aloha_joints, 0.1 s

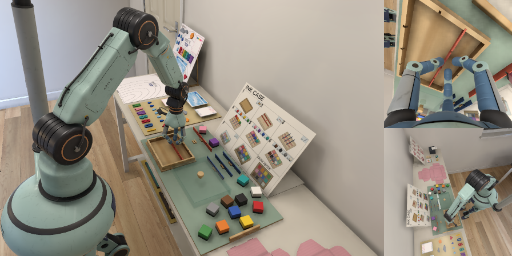R joints -25 37 107 -7 34 33, 403 196 48, -6 -5 -100, 100 -3 -6, 19, tips 0 -18 146, 16 9 146, -15 9 146. Torso joints 290. Base. Camera 12 -705 836, 38 71 -59, 90 -44 4
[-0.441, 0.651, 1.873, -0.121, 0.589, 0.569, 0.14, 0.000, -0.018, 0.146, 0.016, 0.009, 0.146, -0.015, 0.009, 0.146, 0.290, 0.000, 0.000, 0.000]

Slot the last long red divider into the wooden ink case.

[-0.428, 0.655, 1.802, -0.113, 0.643, 0.695, 0.10, 0.000, -0.014, 0.145, 0.011, 0.007, 0.144, -0.010, 0.006, 0.144, 0.290, 0.000, 0.000, 0.000]
